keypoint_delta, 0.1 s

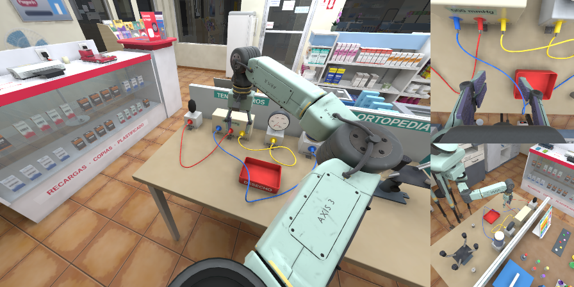R 91 351 517, 0 100 0, 94 0 -34, 64. Base. Camera 517, 0 64 76, 100 0 0

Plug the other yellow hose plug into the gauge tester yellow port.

R499498499500500498500500498 B500500500
